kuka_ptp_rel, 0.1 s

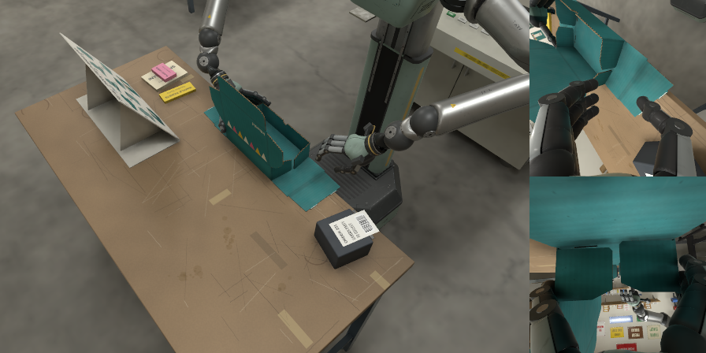R joints 73 44 -117 78 -8 42 -41, 539 -108 52, -3 86 -50, -100 -3 1, 126, tips 0 -94 132, 23 88 137, 0 89 137, -23 91 136. L joints 73 76 -100 113 -30 7 59, 494 243 121, 30 -59 -75, -34 67 -67, 56, tips 0 37 145, 23 -36 146, 0 -36 146, -23 -36 147. Torso joints 795. Base. Camera 1143 723 1053, -39 -47 -79, -78 63 1

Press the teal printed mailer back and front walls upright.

R: PTP_REL {A1 -0.03, A2 -0.03, A3 0.00, A4 -0.06, A5 0.01, A6 0.03, A7 0.00}
L: PTP_REL {A1 -2.63, A2 0.99, A3 -0.80, A4 -2.19, A5 4.61, A6 3.24, A7 -1.64}
L: GRIP(56.6)
